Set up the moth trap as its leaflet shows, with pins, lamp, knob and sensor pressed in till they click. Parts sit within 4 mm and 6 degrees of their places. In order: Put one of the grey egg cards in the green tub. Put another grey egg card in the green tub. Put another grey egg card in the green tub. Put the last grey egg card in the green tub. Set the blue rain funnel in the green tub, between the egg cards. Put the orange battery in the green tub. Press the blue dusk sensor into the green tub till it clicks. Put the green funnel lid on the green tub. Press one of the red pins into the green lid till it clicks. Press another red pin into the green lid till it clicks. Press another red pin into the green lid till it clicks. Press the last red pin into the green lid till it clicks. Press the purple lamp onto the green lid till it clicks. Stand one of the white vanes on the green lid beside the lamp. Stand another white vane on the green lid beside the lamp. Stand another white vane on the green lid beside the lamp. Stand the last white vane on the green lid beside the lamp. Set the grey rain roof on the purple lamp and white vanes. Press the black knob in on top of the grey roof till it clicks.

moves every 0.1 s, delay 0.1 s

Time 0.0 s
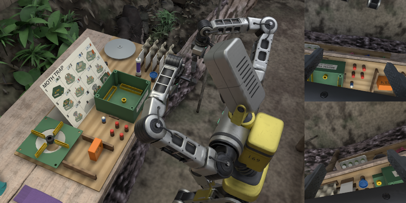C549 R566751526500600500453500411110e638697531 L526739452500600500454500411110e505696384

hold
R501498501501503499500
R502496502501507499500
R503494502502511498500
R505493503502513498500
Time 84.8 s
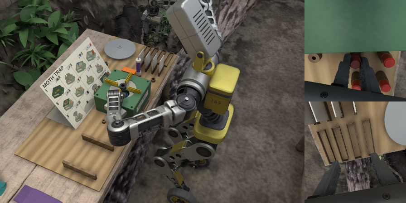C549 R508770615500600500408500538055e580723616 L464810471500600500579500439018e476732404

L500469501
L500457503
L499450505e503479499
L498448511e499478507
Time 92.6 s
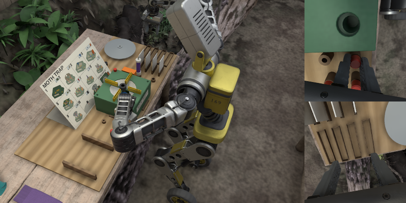C549 R508770615500600500408500538055e580722616 L477811466500600500579500439018e481732397

L500498500
L500485500
L500469501
L501456503
L503449507e502480502
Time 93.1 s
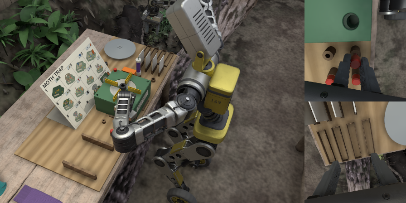C549 R508770615500600500408500538055e580722616 L477802466499600500579501438018e482728396

L506449513e497477510
L508452521e492476517
L512459531e486474529
L515467539e483474538
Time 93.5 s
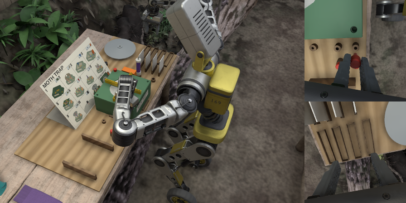C549 R508770615500600500408500538055e580722616 L480780473499600500579501439018e480718403

L517478545e482477547
L519488549e483481552
L519496551e486485555
L519501551e490489557
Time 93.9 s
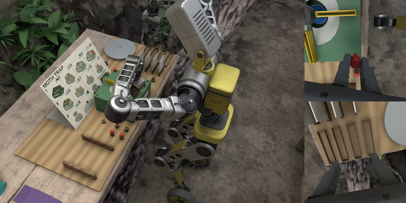C549 R508770615500600500408500538055e580722616 L488771493499600499579500439018e473709426

L520503551e494493557
L520504551e498496557
L519507550e502499555
L517510547e505502550
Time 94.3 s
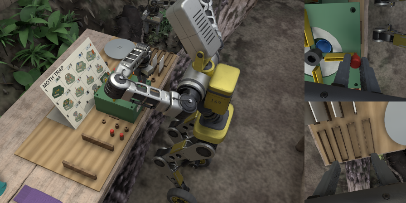C549 R508770615500600500408500538055e580722616 L498773514500600499579500439018e473707451

L513514535
L508515522
L503510510
L500504503
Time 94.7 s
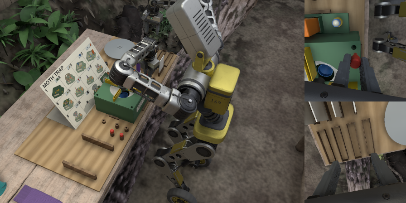C549 R508770615500600500408500538055e580723616 L503778528500600500579500439018e475709463

hold
L499500500500500499500
hold
hold
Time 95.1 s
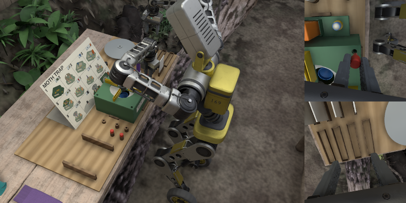C549 R508770615500600500408500538055e580723616 L503779528500600500579500439018e475709463

L500506500
L500511500
L500512500
L500510500
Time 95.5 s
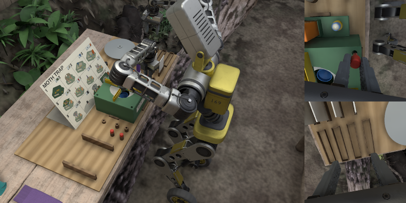C549 R508770615500600500408500538055e580723616 L503782528500600500579500439018e474711464

L500511500
L500512500
L500515500
L500514500
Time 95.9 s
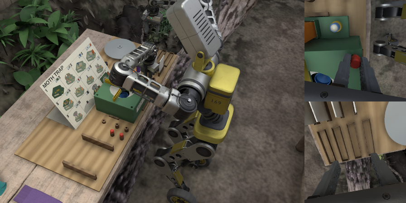C549 R508770615500600500408500538055e580722616 L503786528500600500579500439018e474713464

L500512500
hold
L500503500
L500500500
L500499500
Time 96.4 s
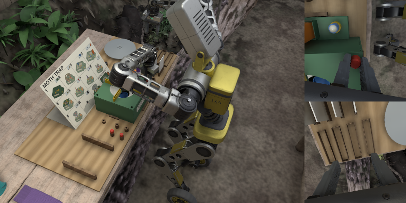C549 R508770615500600500408500538055e580723616 L503788528500600500579500439018e474714465

hold
hold
L500499500500500500511
hold
hold
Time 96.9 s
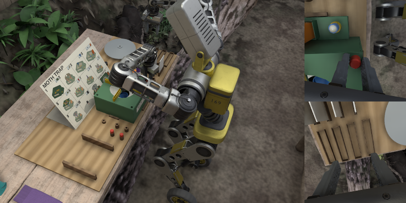C549 R508770615500600500408500538055e580723616 L503788528500600500579500439029e474714465

hold
L499494499
L498483498
L494478490
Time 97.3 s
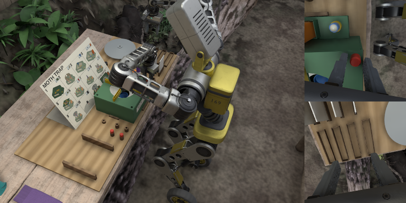C549 R508770615500600500408500538055e580723616 L503784528500600500579500439029e474712463

L487482477
L480489466e495493460
L476495459
L474499456500500500503
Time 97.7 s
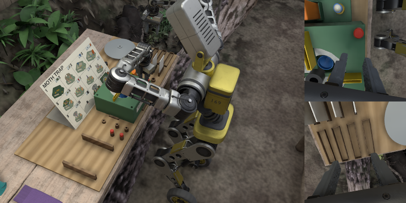C549 R508770615500600500408500538055e580722616 L494778515500600501579500439029e471710447

L474501455
L474502456
L474504457e507508453
L474506456499500500504e511507454
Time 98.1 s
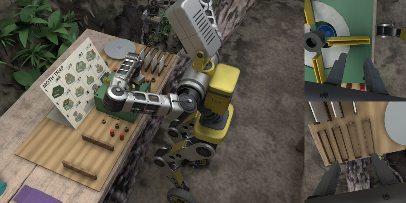C549 R508770615500600500408500538055e580722616 L482780496500600501579500439032e472713424

L474506456
L475508457
L475511457
L475515458
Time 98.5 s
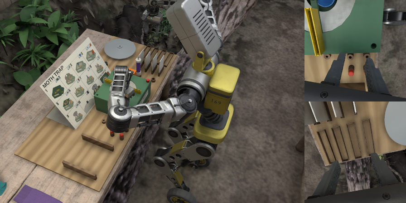C549 R508770615500600500408500538055e580723616 L470783477501600501579500438036e478719405

L476520460
L478526464
L482533469e511513484
L487534478
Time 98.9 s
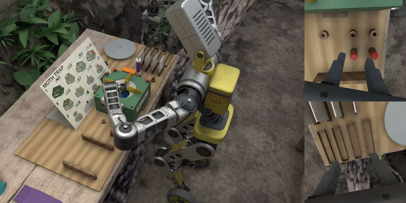C549 R508770615500600500408500538055e580722616 L461794461501600500579500439036e484726394

L493530489
L497521496
L499509499
L500501500
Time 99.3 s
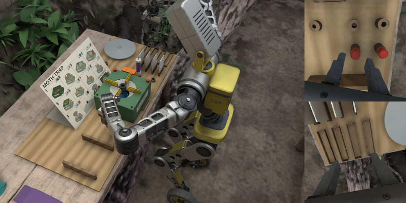C549 R508770615500600500408500538055e580722616 L458804458501600500579500438036e484729393

hold
hold
L500507500
L501515501
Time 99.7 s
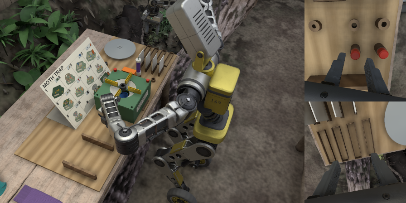C549 R508770615500600500408500538055e580722616 L459805458500600500579500438036e484730394

L501518500
L500515500
L500508500
hold
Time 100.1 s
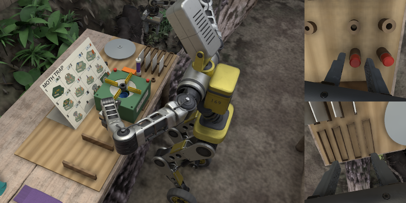C549 R508770615500600500408500538055e580722616 L459811458500600500579500439036e483732395

hold
L500500500500500500464
hold
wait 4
L500498500
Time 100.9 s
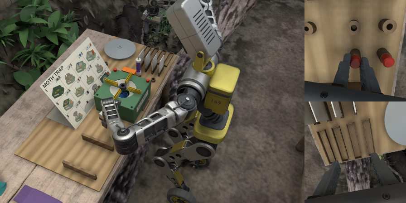C549 R508770615500600500408500538055e580722616 L459811458500600500579500439018e483732395

L500485500
L500471501
L496464508
L491464516e492484512
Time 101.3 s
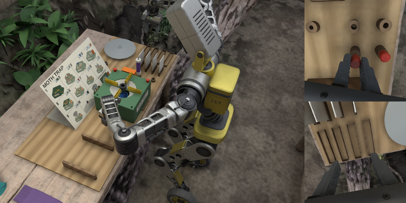C549 R508770615500600500408500538055e580722616 L459802459500600500579500439018e484729394

L485467527
L481470535
L478473539
L477475541
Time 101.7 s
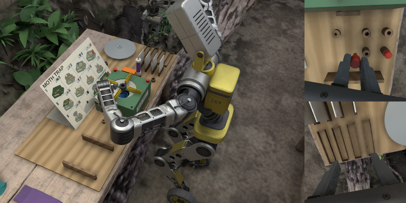C549 R508770615500600500408500538055e580722616 L452788472501600500579499439018e476722407

L477477542
L477478542
L478483540e489490544
L480489536
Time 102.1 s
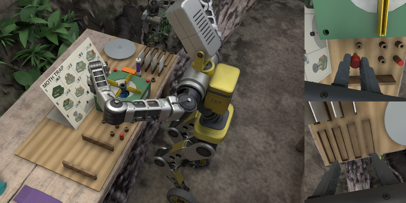C549 R508770615500600500408500538055e580722616 L442778490501600500579499439018e470717427

L485499527
L490508517
L495508508
hold
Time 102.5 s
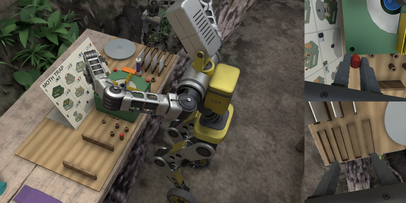C549 R508770615500600500408500538055e580722616 L437778501501600500579499439018e469718437

hold
hold
L499505500
L499511500
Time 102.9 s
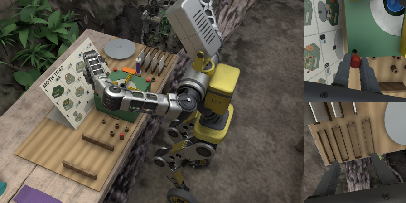C549 R508770615500600500408500538055e580722616 L437779501500600500579500439018e469718436

L499512500
L500510500
L500511500
L500513500
